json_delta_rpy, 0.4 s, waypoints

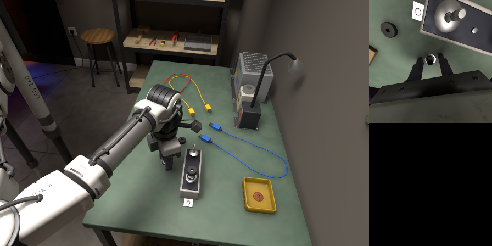R 613 127 873, 0 0 -100, 69 -72 0, 38. Base. Camera 782 -235 1408, -22 69 -69, 94 35 4

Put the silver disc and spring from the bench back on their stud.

{"arm": {"grip": 0.17}, "base": {"forward": -0.1, "left": 0.0, "turn_left": 0.0}}
